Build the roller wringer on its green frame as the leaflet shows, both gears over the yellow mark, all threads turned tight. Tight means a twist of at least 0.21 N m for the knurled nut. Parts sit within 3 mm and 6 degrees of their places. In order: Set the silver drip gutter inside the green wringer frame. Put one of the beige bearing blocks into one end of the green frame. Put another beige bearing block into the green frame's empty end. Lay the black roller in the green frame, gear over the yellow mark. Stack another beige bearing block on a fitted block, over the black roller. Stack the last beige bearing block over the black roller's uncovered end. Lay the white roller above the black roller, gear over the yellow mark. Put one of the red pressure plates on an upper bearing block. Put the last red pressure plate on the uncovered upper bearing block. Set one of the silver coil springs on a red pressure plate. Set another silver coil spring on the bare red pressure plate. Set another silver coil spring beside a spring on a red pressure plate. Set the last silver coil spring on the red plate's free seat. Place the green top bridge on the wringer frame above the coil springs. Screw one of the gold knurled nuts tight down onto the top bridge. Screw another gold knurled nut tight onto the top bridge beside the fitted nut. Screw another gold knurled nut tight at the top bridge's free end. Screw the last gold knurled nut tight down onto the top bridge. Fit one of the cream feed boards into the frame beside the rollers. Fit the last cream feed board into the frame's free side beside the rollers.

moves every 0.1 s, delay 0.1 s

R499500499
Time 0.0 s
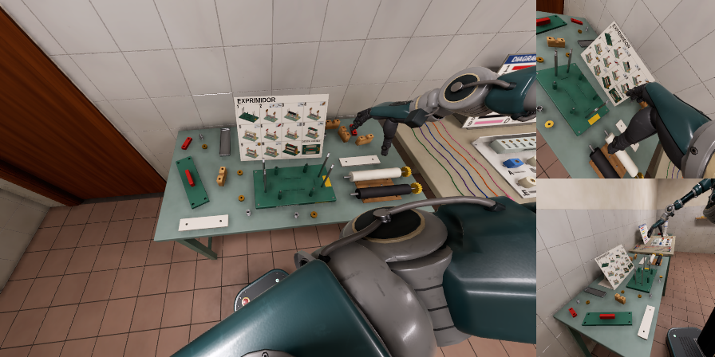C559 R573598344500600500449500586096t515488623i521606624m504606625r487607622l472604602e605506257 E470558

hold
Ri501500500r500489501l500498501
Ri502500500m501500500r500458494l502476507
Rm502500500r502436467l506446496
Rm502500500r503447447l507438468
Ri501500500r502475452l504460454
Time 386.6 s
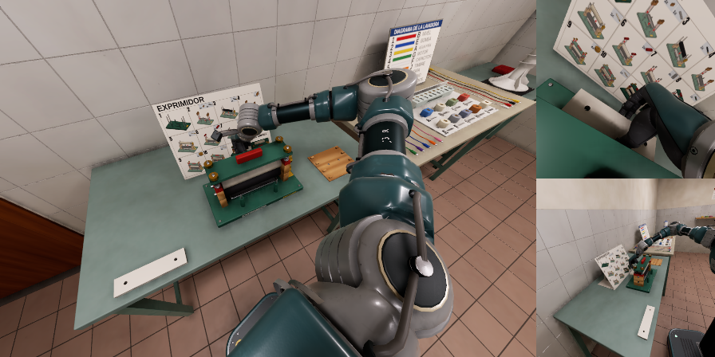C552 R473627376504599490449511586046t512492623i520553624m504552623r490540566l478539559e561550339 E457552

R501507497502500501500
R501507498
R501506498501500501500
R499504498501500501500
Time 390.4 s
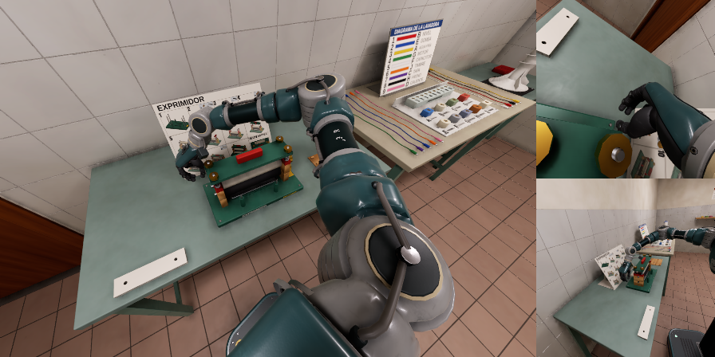C552 R432629346509600503409509460016t515531625i524562626m506562626r490540566l478539559e528556345 E457552

R480504456500468502500t500502500i500499500m500499500
R482504454499468502500e469511497
R483504453499468501500m500501500e467510495
R483504453499468501500e464510493
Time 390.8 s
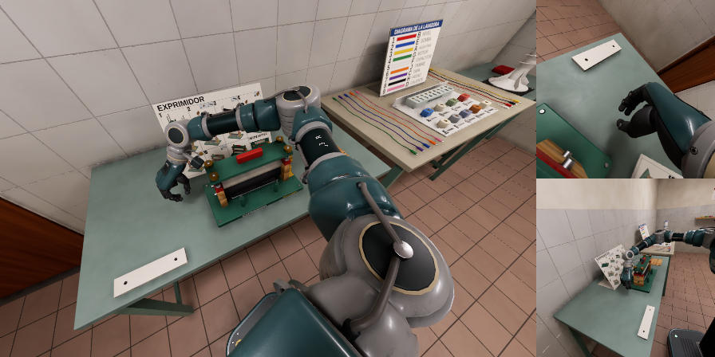C552 R425631329505600505433507426014t515532625i524561626m506561626r490540566l478539559e515561344 E457552

R485504452499468501500e462511491
R487503451499468501500e463510489
R489503450498468500500e464508487
R491503449498468500500
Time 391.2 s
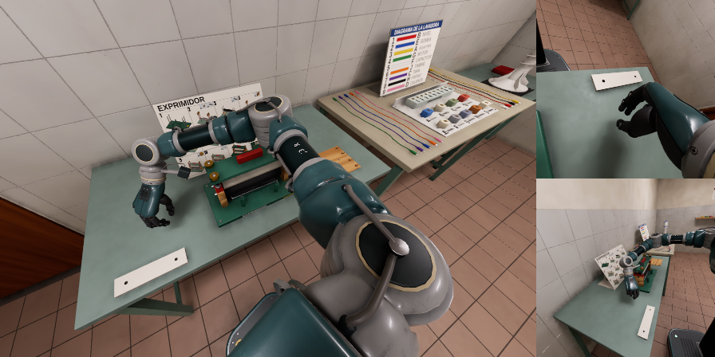C552 R419632308501600504475505403014t515532625i524561626m506561625r490540566l478539559e499564339 E457552

R494502447499468500500
R496501447499469500500
R498502449499471500500e464505478
R499503454498474500500e467502478
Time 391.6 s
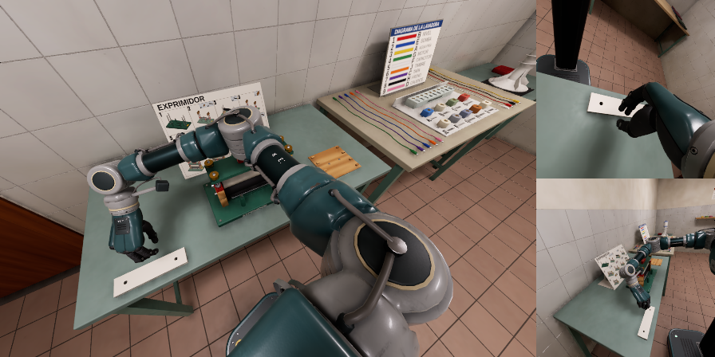C552 R417633286499600503522503402014t515532625i524561626m506561625r490540566l478539559e484567331 E457552

R499504462499478500500e474505480
R499506471499483500500e478507482
R500508483499490500500
R500509493
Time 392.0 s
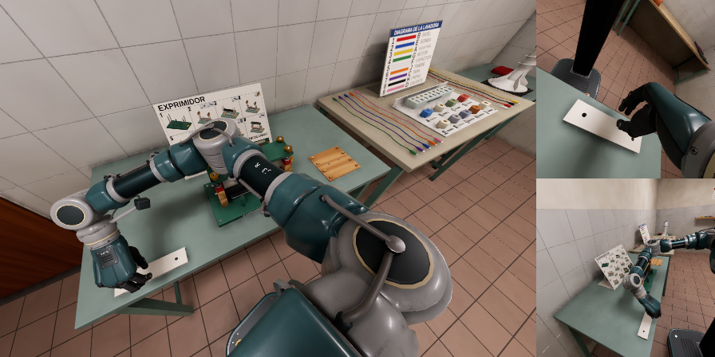C552 R417636274499600501546501411014t515532625i524561626m506561625r490540566l478539559e475569324 E457552

R500506498
hold
R501500499
hold
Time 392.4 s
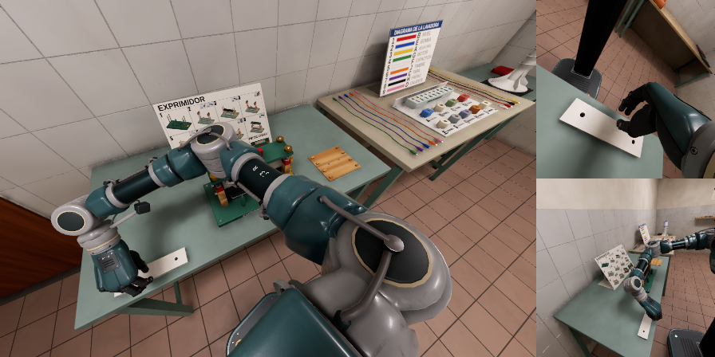C552 R417638273499600501546501411014t515532625i524561626m506561625r490540566l478539559e475570324 E457552

Rt499494499i498497500m499496500
Rt498489501
Rt497484502i498497500m499496500
Rt497481501i499496500m499495499
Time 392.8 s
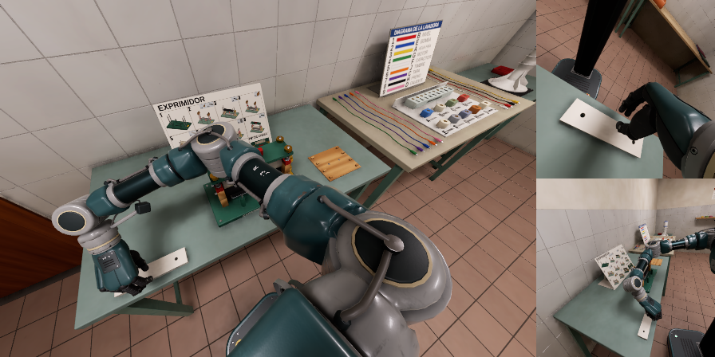C552 R417638273499600501546501411021t513522626i522559626m505558625r490540566l478539559e475570324 E457552

Rt497481500i499496499m499495498
Rt497481498i499495498
Rt497483497i500496498
Rt498486497m500499500
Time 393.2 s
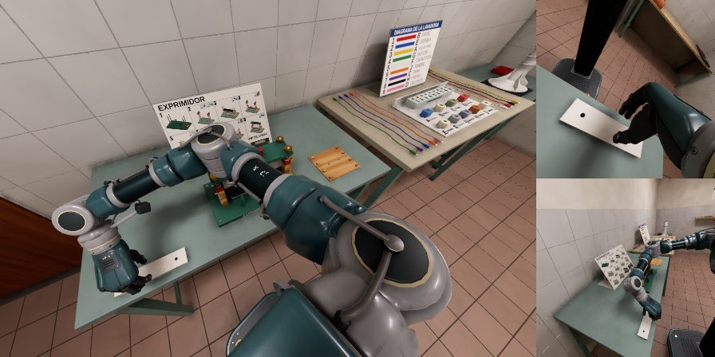C552 R417638273499600501546501411038t510500625i521553624m504553623r490540566l478539559e475570324 E457552

Rt498489498i500499500
Ri500499500
Rt499493498
Rt499491496
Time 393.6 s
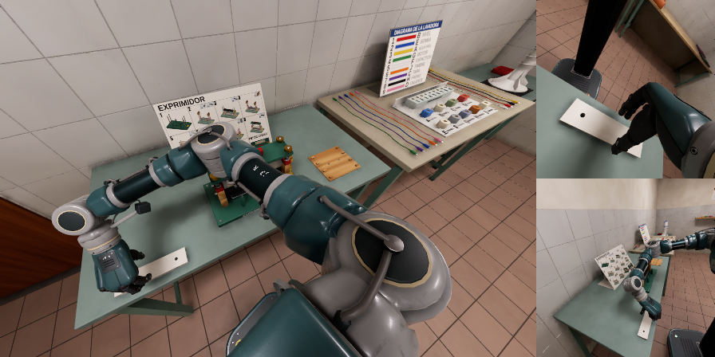C552 R417638273499600501546501411049t508488622i521552624m504552624r490540566l478539559e475570324 E457552

hold
hold
Rt500499500
Rt500502501
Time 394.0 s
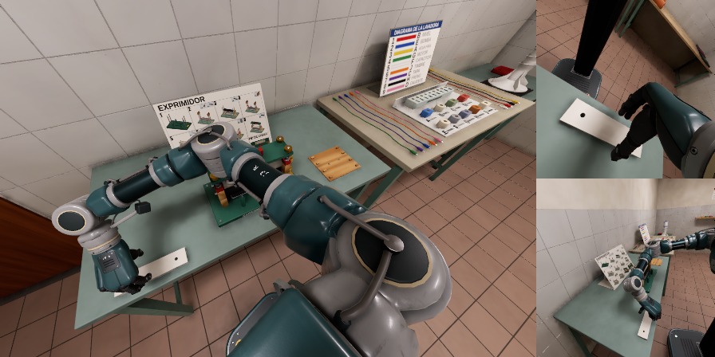C552 R417638273499600501546501411056t507481619i521552624m504552624r490540566l478539559e475570324 E457552

R500501499t500502501
Rt500499499
Rt500498499
Rt500499500
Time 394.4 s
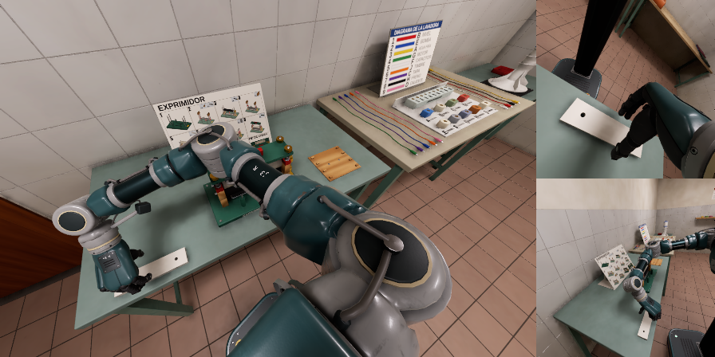C552 R417638273499600501546501411056t507481619i521552624m504552624r490540566l478539559e475570324 E457552

Rt500502501
R501505498t500501501
R502515496t500499499
R502521495t500498499
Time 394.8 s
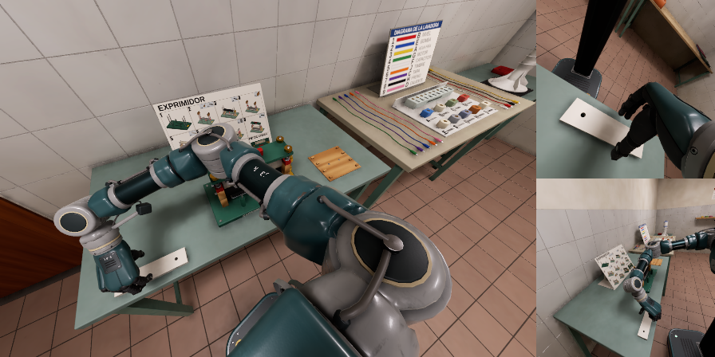C552 R418642273499600501546501411056t507481619i521552624m504552624r490540566l478539559e475572323 E457552

R501520496
R501516498
R501512499
R500507499t500501500
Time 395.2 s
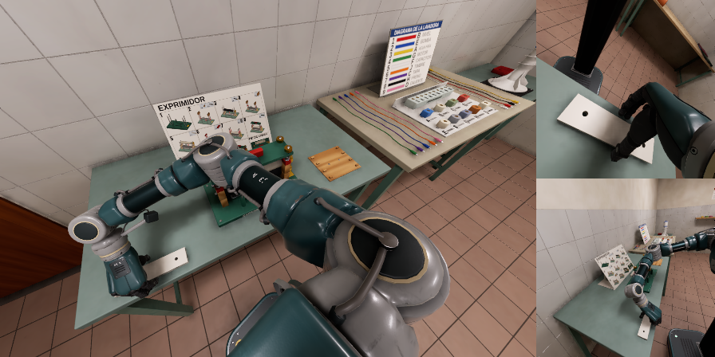C552 R418648272499600501546501411057t507480619i521552624m504552624r490540566l478539559e475577322 E457552

R500503499t500501501
hold
Rt500501501
Rt500499499
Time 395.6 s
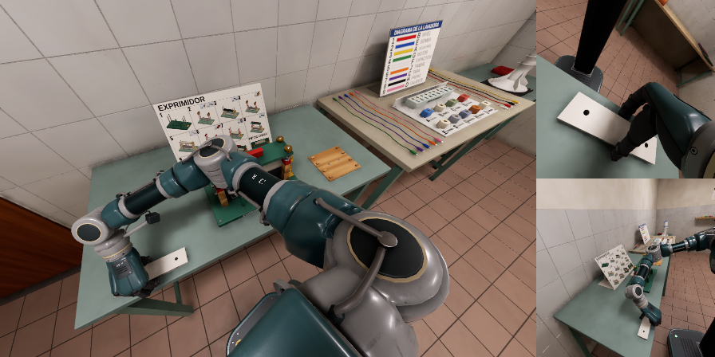C552 R418649272499600501546501411055t507481620i521552624m504552624r490540566l478539559e475577322 E457552

Rt501511504
Rt502507503
hold
Rt501502501
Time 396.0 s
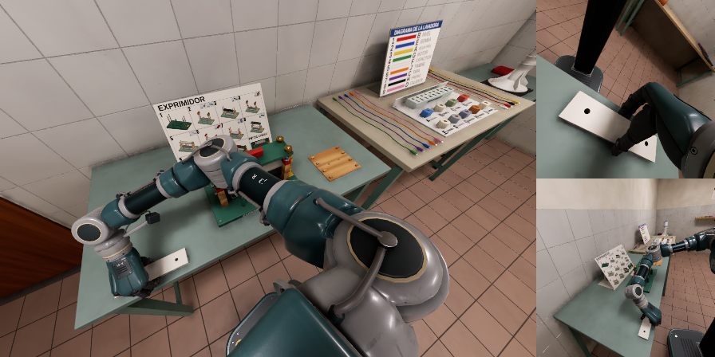C552 R418649272499600501546501411050t509487622i521552624m504552624r490540566l478539559e475577322 E457552

Rt501501500
Rt502500500i499499500
Rt503501500i499498500
Rt503506501i499497499
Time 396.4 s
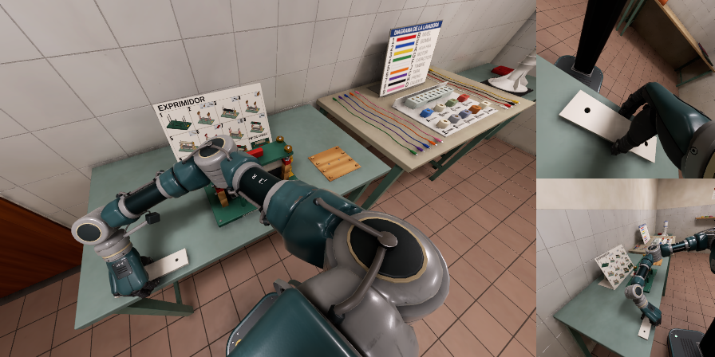C552 R418649272499600501546501411049t510488622i520551624m504552624r490540566l478539559e475577322 E457552

Rt504511502
Rt504518503
Rt503519503i501498500
Rt502519502i501495499m500498499
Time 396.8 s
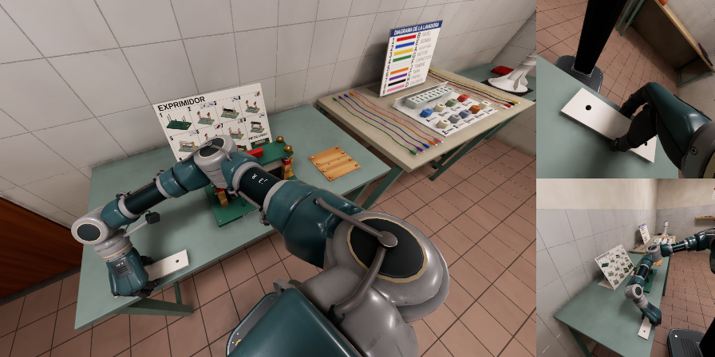C552 R418649272499600501546501411046t513494624i520555625m504554625r490540566l478539559e475577322 E457552

Rt502518502m499495498
Ri499492497m500494497
R501500499i499492497
R501496499e499494501
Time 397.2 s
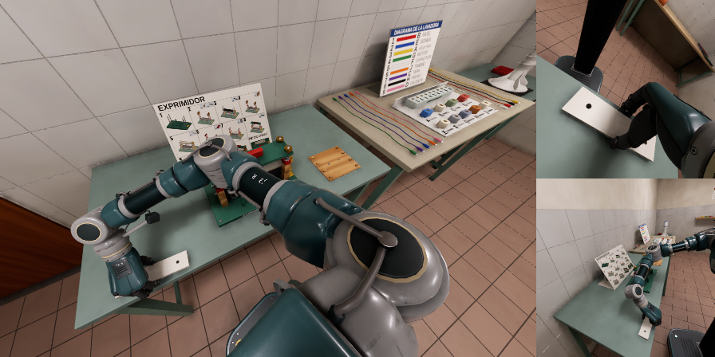C552 R418649272499600501546501411045t514495624i521555626m504555625r490540566l478539559e475577322 E457552

R500489499
R499486499
R500489499
R500493499
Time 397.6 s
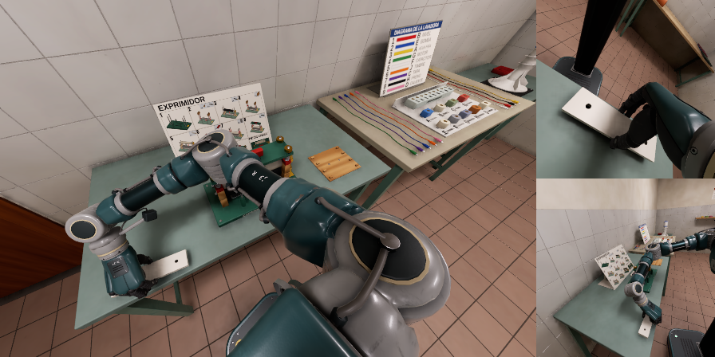C552 R418644272499600501546501411045t514495624i522556626m504555625r490540566l478539559e475574323 E457552

hold
hold
hold
R511497505501499500500
R523494513
